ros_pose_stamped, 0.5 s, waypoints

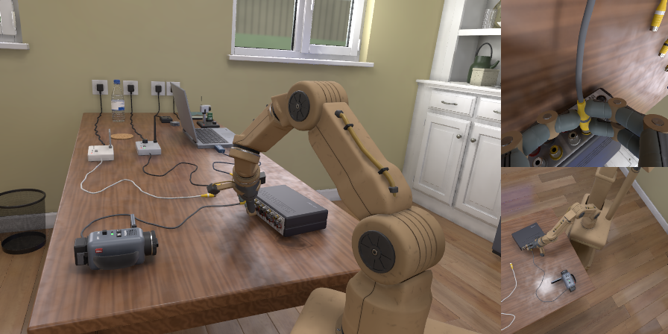R 415 -316 38, 23 -59 -77, 60 -53 59, 4, tips 0 -11 108, 10 7 109, -10 10 109. Camera 63 483 402, 38 -88 -30, -91 -41 6
pose: {position: {x: 0.4154, y: -0.3159, z: 0.0377}, orientation: {x: 0.876, y: 0.344, z: -0.001, w: 0.338}}
gripper: {position: 0.0043}
thumb: {thumb_x: 0.0000, thumb_y: -0.0107, thumb_z: 0.1075}
index: {index_x: 0.0097, index_y: 0.0066, index_z: 0.1086}
middle: {middle_x: -0.0097, middle_y: 0.0095, middle_z: 0.1093}

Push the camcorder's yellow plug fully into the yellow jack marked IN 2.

pose: {position: {x: 0.4162, y: -0.3145, z: 0.0381}, orientation: {x: 0.876, y: 0.345, z: -0.001, w: 0.338}}
gripper: {position: 0.0136}
thumb: {thumb_x: 0.0000, thumb_y: -0.0166, thumb_z: 0.1076}
index: {index_x: 0.0097, index_y: 0.0125, index_z: 0.1086}
middle: {middle_x: -0.0097, middle_y: 0.0147, middle_z: 0.1093}
